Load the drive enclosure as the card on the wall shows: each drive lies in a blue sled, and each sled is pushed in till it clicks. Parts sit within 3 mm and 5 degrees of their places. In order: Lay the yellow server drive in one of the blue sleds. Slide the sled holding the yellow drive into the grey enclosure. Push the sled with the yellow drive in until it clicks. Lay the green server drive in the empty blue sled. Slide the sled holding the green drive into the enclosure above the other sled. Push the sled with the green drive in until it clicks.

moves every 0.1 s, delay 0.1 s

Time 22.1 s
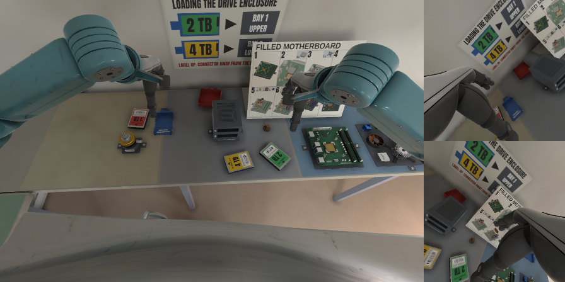C560 R549593333500600500505500600096t515488623i521606624m504606625e608571275 L464588340500600500495500400096t515512623i521394624m504394625e396563293 E503560

hold
E490499
E465496
E432491
E402487
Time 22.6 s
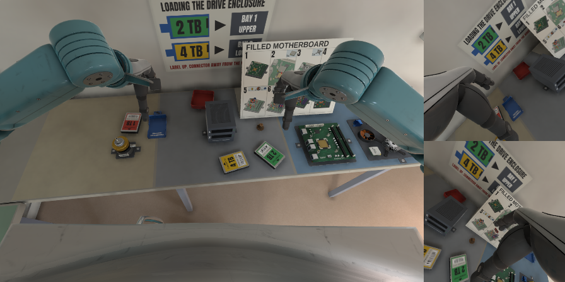C559 R541594337500600500497500600096t515488623i521606624m504606625e604572284 L455588336500600500503500400096t515512623i521394624m504394625e391563285 E498559

E386485
E388486
E408489
E442493
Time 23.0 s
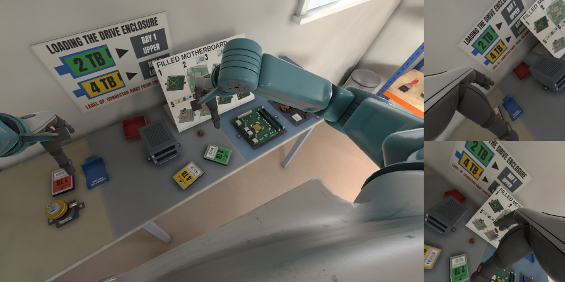C555 R484595343500600500448500585096t515488623i521606624m504606625e565573328 L410589300500600500552500415096t515512623i521394624m504394625e381564223 E469555

hold
hold
hold
hold
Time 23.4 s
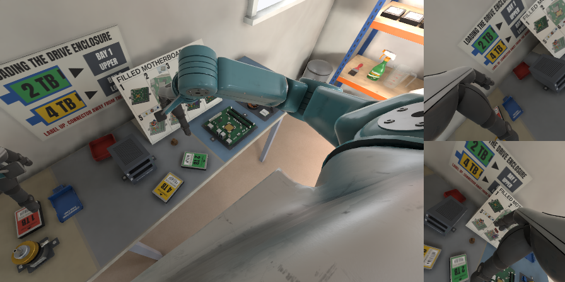C555 R473595341500600500439500580096t515488623i521606624m504606625e556573334 L404589290500600500561500420096t515512623i521394624m504394625e382565211 E463554

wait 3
R500504500e499507498 L500504500e502508501
R500510500e497518496 L500510500e504520502
R500518500e496528496 L500518500e505530503
R499523501e496533495 L499524501e505535503
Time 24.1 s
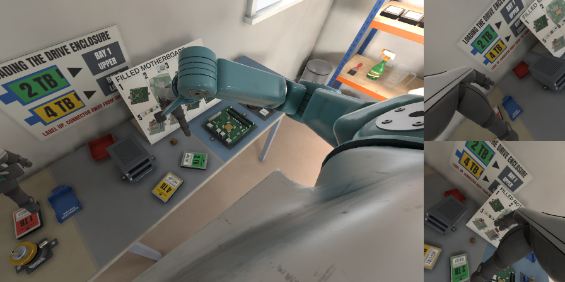C555 R474595340500600500439500580096t515488623i521606624m504606625e555575333 L404590290500600500561500421096t515512623i521394624m504394625e383567211 E463554

R499529500e497534494 L500528501e506537502
R500525500e497531496 L500525500e505533502
R500522500e497529498 L500523499e503530502
R500522500e497528498 L500522500e503530503
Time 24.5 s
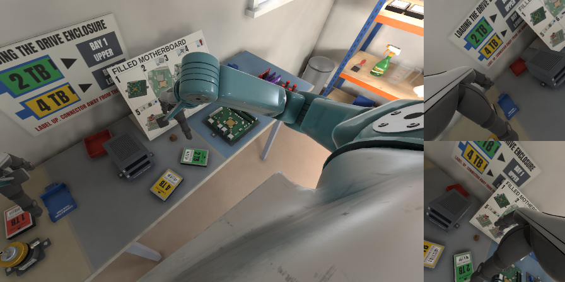C555 R475597339500600500439500580096t515488623i521606624m504606625e555579330 L405591289500600500561500420096t515512623i521394624m504394625e387572210 E463554

R500522500e497527498 L500522501e503529504
R500520500e496527499 L500520500e502528504
R500521500e495528499 L500520500e502529504
R500521500e495529498 L500521500e504531505
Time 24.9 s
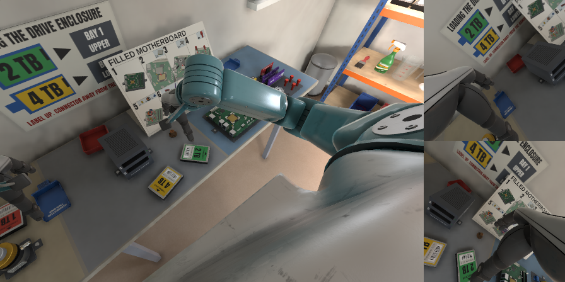C555 R476597337500600500439500580096t515488623i521606624m504606625e555584327 L406591287500600500561500421096t515512623i521394624m504394625e389577210 E463554

R500518500e494528498 L500518500e504530506
R500511500e492524499 L500511499e504525508
R500504499e493514498 Le504515506
Re497505498
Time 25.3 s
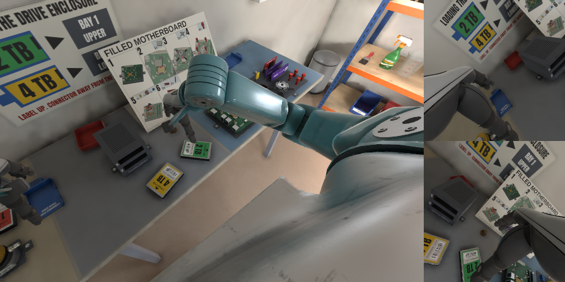C555 R477595335500600500439500580096t515488623i521606624m504606625e555585324 L408590285500600500561500421096t515512623i521394624m504394625e392579210 E463554

hold
hold
hold
R494491508 L516509504500498500500t500497501i500503501m500503500
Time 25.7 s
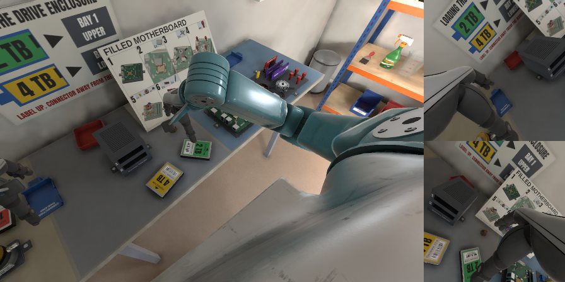C555 R478594335500600500439500580096t515488623i521606624m504606625e554585324 L408589285500600500561500421096t515512623i521394624m504394625e393580211 E463554

R489481516 L533516508500496500500t500492501i500508501m500509500
R484474522 L543521512500494500500t500496501i500503501m500502500
R483472523e481474521 L547523514500493500500t500481503i500512502m500507500e516503531
R485475519e489470522 L549524516500493500500t500496500i500504500m500504500e504486536
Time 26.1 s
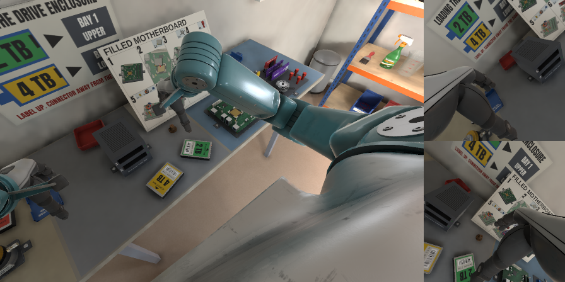C555 R473588341500600500439500580096t515488623i521606624m504606625e547582328 L419595288500600500565500424091t515506624i521400626m504400625e399584218 E463554

R490482515e495474517 L547525518500493500500t500490501i500506501e503478541
R494490508e498486509 L545526521500493499500t501477499i500513501m500508500e514485542
L543526524500493499500t500503499i500498499m500501500e527495538
L539526529500493499500t500494500i500505500m500505500e536503533
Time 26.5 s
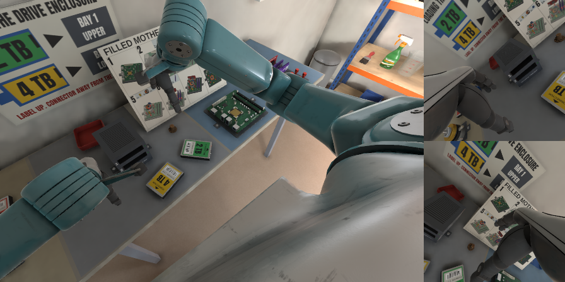C555 R469579347500600500439500580096t515488623i521606624m504606625e544571335 L442607297500600500574500432061t516486626i521413628m504407625e407578238 E463554

L535527534500493500500t499516498i500491498m500497500e541506529
L532531534500493500500e541506524
L529533531500494499500e535498523
L522533522501495499500e524492519
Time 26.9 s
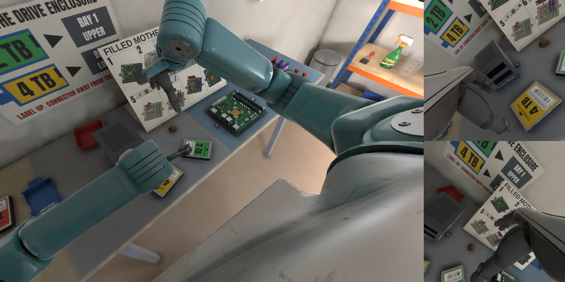C555 R469579347500600500439500580096t515488623i521606624m504606625e544571335 L457619311500600499580500441079t515499624i521405626m504405625e423579250 E463554

L514528513501497500500e516495512
L507517505e509500504
hold
hold
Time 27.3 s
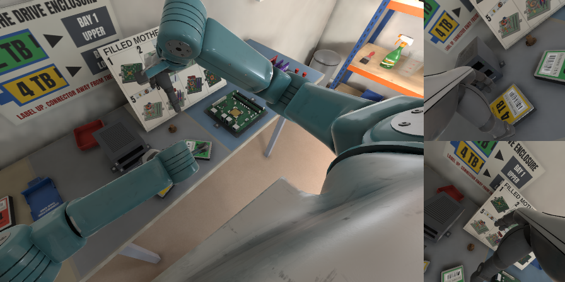C555 R469580347500600500439500580096t515488623i521606624m504606625e544571335 L462629316499600499583500444082t515502624i521404625m504405625e428578253 E463554

hold
L499508500
L499516499500499499500t500495500i500503500m500503500
L500518499t500490500i500508500m500508500
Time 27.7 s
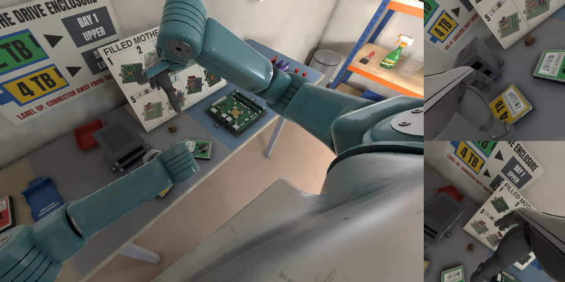C555 R469580347500600500439500580096t515488623i521606624m504606625e544571335 L462630316500600500582500443082t515502624i521404625m504405625e428578253 E463554

L500515500t500487500i500512500m500512500
L500509500t500494500i500511500m500511500
Lt501495501i500500501m500499500
Lt501479499i500509500m500503499
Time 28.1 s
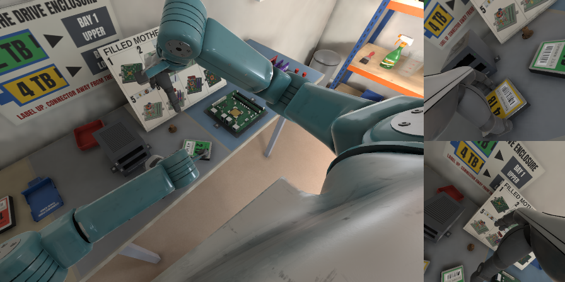C555 R469580347500600500439500580096t515488623i521606624m504606625e544571335 L462636316500600500583500444066t515495624i521414625m504414626e429581252 E463554

Lt503462494i499519498m500508498
Lt503457491i499526497m500514498
Lt503459491i499527497
Lt503457489i500529495m500517497
hold
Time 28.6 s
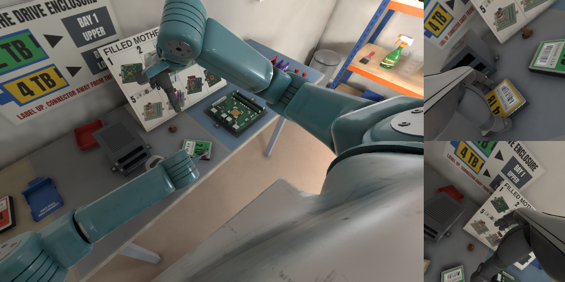C555 R469580347500600500439500580096t515488623i521606624m504606625e544571335 L462636316501600500583499444063t515491625i521413625m504412625e429581251 E463554

Lt503458490i499529496
Lt503460491i499527497m500515498
Lt503464492i499524497m500514498
Lt502468494i500521498m501513499
L500499500t502471495i500519499m501511499
L500490500t501473496
L500478500t501474496i499518499
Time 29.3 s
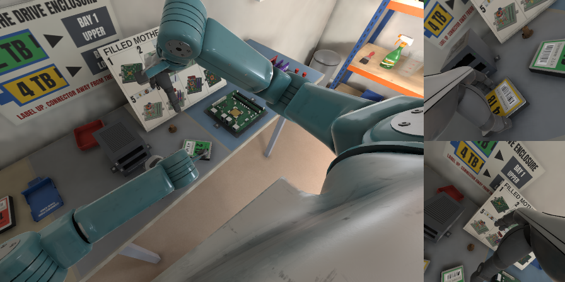C555 R469580347500600500439500580096t515488623i521606624m504606625e544571335 L462635315501600499583499444064t515491625i521412626m504412625e429580251 E463554

L500466501t501473496m500511499e492487507
L500459500t501472496i499519499e491483510
L500456500t502467494i500522498m500513498e490476513
L500458500t502465493i500524497m500514498e490470515
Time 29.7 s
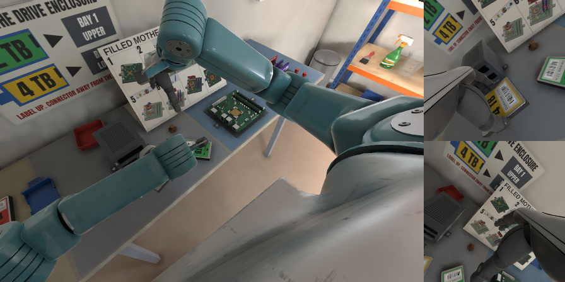C555 R469579347500600500439500580096t515488623i521606624m504606625e544571335 L462621315501600500583499444064t515491624i521412626m504412625e426576254 E463554

L500466501t502463492i499525497e491470514
L500476500e493476510
L500487500t503464492i499524497e496487505
Le499495502
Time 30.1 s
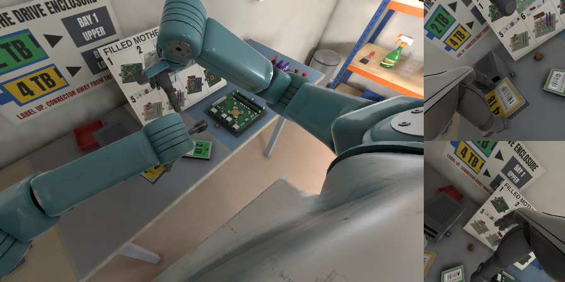C555 R469580347500600500439500580096t515488623i521606624m504606625e544571335 L462608315500600500583500444064t515491624i521413625m504412625e422564260 E463554

Lt503466493i500523497
L500499500t502467494i500522498m500513498
Lt502469495i500520499m500512499
Lt502471496i499519499m500511499 B501497499
Lt502472496i499518499 B503492497
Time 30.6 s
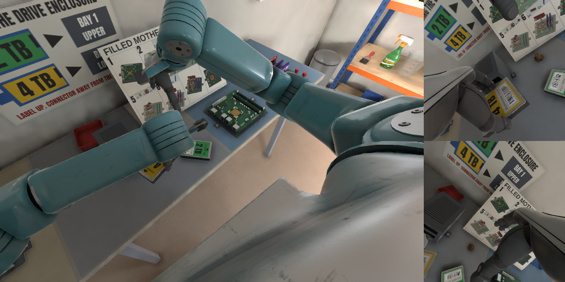C555 R469579347500600500439500580096t515488623i521606624m504606625e544571335 L462607316501600500583499444064t515491624i521413626m504412625e423563260 E463554

B506485495
Lt502470495i500519498 B508479493
Lt502466494i500522498m501512498 B510474491
Lt502464493i500523497m501513498 B512469489
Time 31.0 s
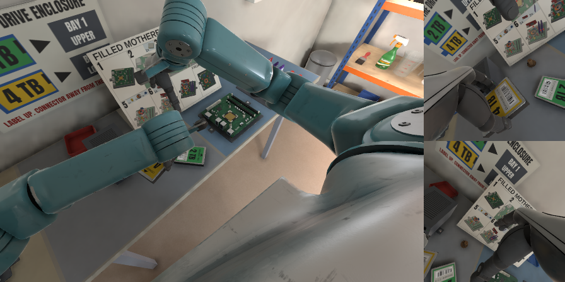C555 R469579347500600500439500580096t515488623i521606624m504606625e544571335 L462607315501600500583499444064t515491624i521413626m504412625e422563260 E463554

Lt502465493 B514464487
B516459485
L501500501i499522498 B518454484
Lt502466494 B519450483
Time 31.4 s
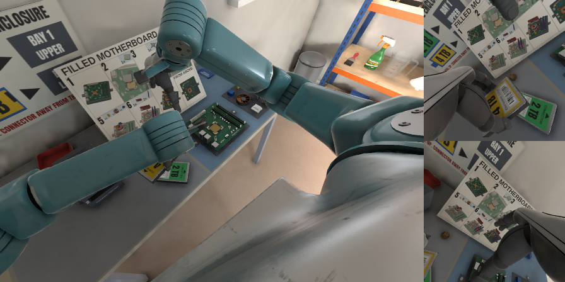C555 R469579347500600500439500580096t515488623i521606624m504606625e542571333 L462607315501600500583499444064t514492624i522413625m505412625e421563257 E463554

B520446481
Lt502467494i499521498m500512498 B522443480
Lt503468494i499520498 B523441479
B523438478
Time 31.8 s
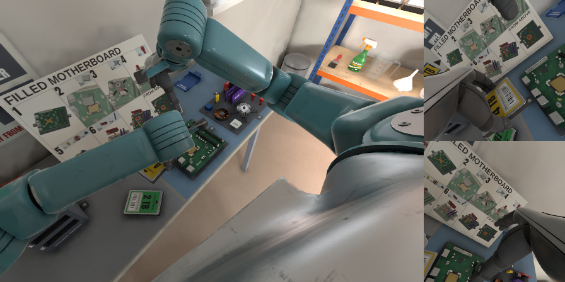C555 R469579347500600500439500580096t515488623i521606624m504606625e544571335 L462608315500600500583499444064t514492624i521413625m505412625e423563260 E463554

Lt503468495m500511499 B524436478
Lt502469495 B525435477
B525434477
B525434477
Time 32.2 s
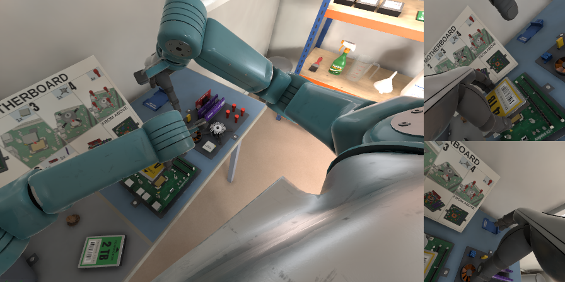C555 R469579347500600500439500580096t515488623i521606624m504606625e541571332 L462608315500600500583499444064t515492624i521413625m504412625e420563256 E463554

B524434477
B524435477
B524436478
R500500500 B524438478
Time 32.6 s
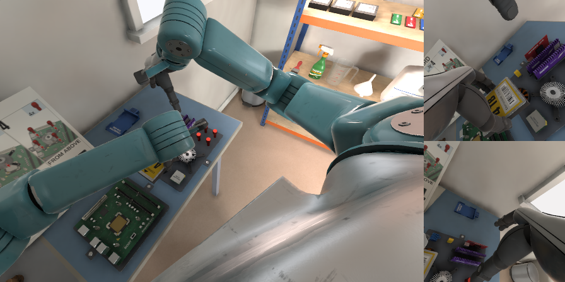C555 R469579347500600500439500580096t515488623i521606624m504606625e544571335 L462608315500600500583499444064t515492624i521413625m504412625e422563260 E463554

B522441479
B521444480
B520447481
B519451483
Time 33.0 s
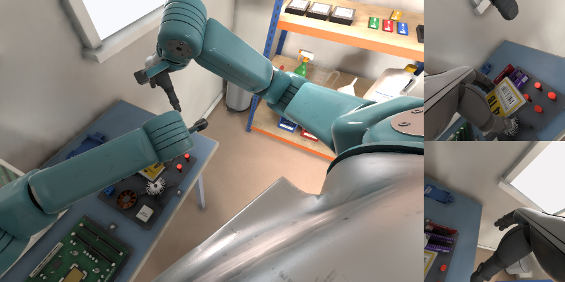C555 R469579347500600500439500580096t515488623i521606624m504606625e544571335 L462608315500600500583499444064t515492624i521413625m504412625e422563260 E463554

B518455485
B516459486
B514464487
B512469489
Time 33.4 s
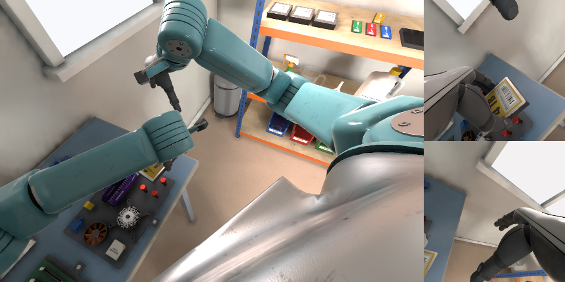C555 R469580347500600500439500580096t515488623i521606624m504606625e544571335 L462608315500600500583499444064t515492624i521413625m504412625e422563260 E463554

B510475491
B507481493
B505486495
B503492497
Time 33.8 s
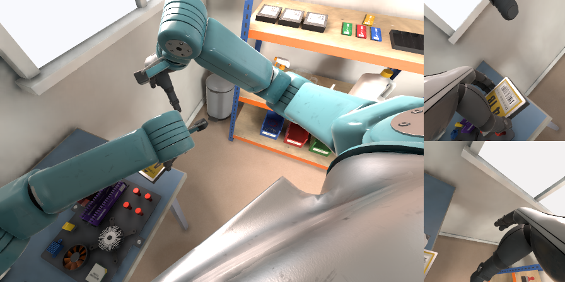C555 R469580347500600500439500580096t515488623i521606624m504606625e544571334 L462608315500600499583499444064t515492624i521413625m504412625e422563259 E463554

hold
hold
hold
hold
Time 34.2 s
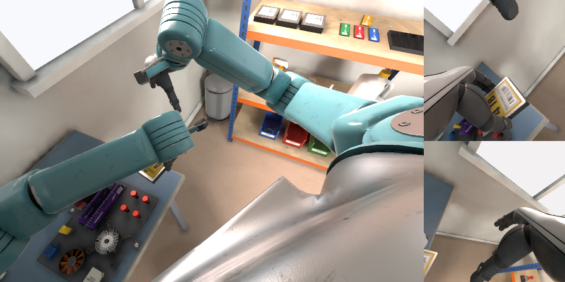C555 R469579347500600500439500580096t515488623i521606624m504606625e544571335 L462608316500600500583499444064t515492624i521413625m504412625e423563260 E463554

hold
hold
hold
E504500
E523498
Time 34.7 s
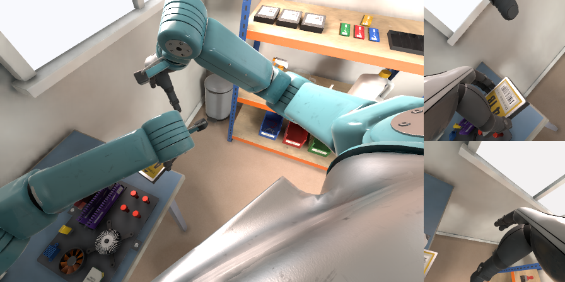C555 R469579347500600500439500580096t515488623i521606624m504606625e544571335 L462608315500600500583499444064t515492624i521413625m504412625e423563260 E463554

E553496
E586494
E610493
E619492
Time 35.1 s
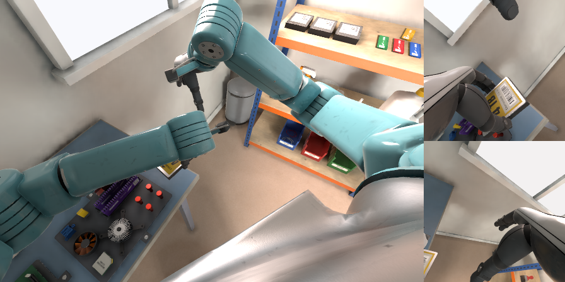C554 R491580350500600500455500590096t515488623i521606624m504606625e563571324 L478608321500600500571499430064t515492624i521413625m504412625e429564274 E474554

E610493
E583495
E548497
hold
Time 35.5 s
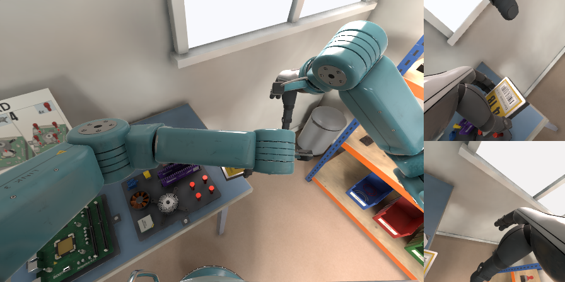C552 R546580340500600500502500600096t515488623i521606624m504606625e598572284 L521608320500600499530499405064t515492624i521413625m504412625e456564301 E501552

hold
hold
hold
hold
hold
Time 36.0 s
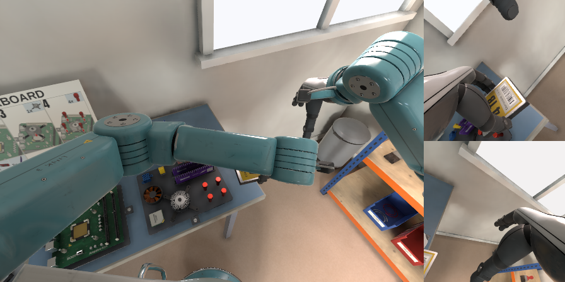C552 R554580336500600500509500600096t515488623i521606624m504606625e601572276 L527608318500600499523499403064t515492624i521413625m504412625e461564304 E506552

R500491500e503491504 L486501509e486492508
R500483500e506482507 L471504519e470489513
R499482500e506481507 L460505526500499500500e460492512
R499486500e504486506 L457506528e456497508
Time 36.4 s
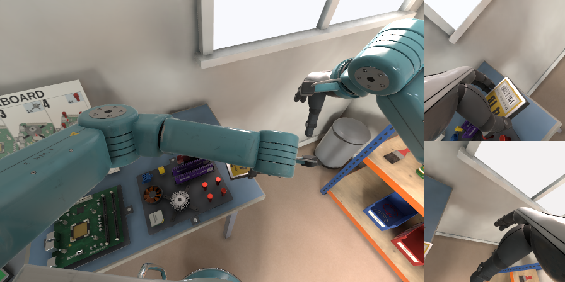C552 R554575336500600500509500600096t515488623i521606624m504606625e603567278 L517610325500600500524500403064t515492624i521413625m504412625e450561307 E506552

R500492499e502492504 L456506530500499500500e455497505
L455505530500498500500e455496502
R500499500 L455505530500498500500e457495500
L455506530500498500500e460495497
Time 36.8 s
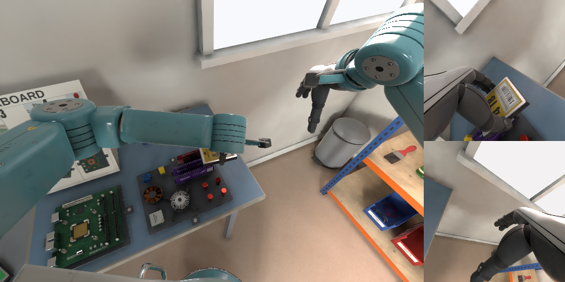C552 R554573336500600500509500600096t515488623i521606624m504606625e604565279 L501612336500600500525499403064t515492624i521413625m504412625e436560309 E506552

L455506530500497501500e462495495
L456506530500497500500e465499492
L456506529500497500500
L455506529501496500500
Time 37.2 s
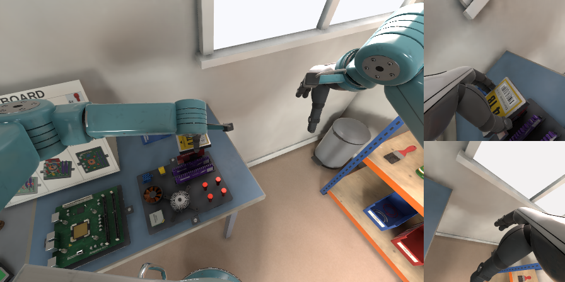C552 R554573336500600500509500600096t515488623i521606624m504606625e604564279 L481616348500600499529499404064t515492624i521413625m504412625e419559307 E506552

L455506530501495500500
L455506529500495500500
L456505530500495500500
L456507529501494501500e485495495
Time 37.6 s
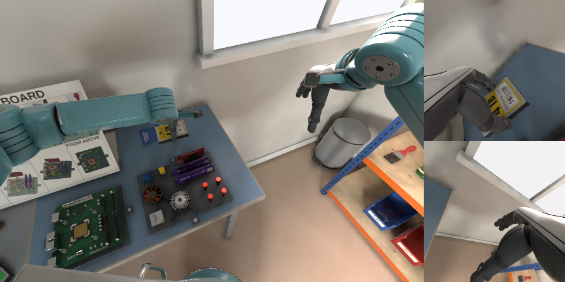C552 R554573336500600500509500600096t515488623i521606624m504606625e604565279 L460619363500600499536499407064t515492624i521413625m504412625e406558302 E506552

L458513528501494501500e490498496
L461519526501495500500e495503496
L471523519e499507497
L483523511500499500500e503508498
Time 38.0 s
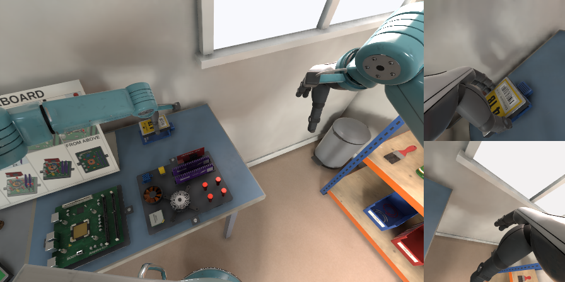C552 R554573336500600500509500600096t515488623i521606624m504606625e604564279 L445625373500600500542500409064t515492624i521413625m504412625e404558300 E506552

L494515504
L499504501
L500500500
hold
hold
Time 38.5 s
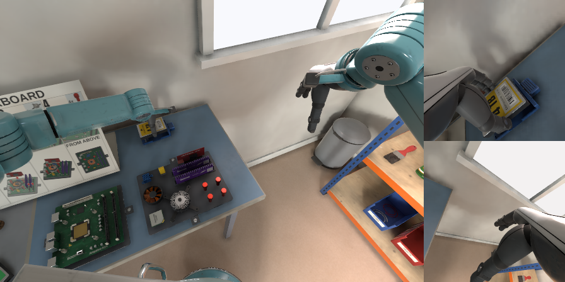C552 R554573336500600500509500600096t515488623i521606624m504606625e604565279 L442630375500600500543500410064t515492624i521413625m504412625e405560300 E506552

L501500499500499501500
L501501499
L501503499499500502500
L501504499
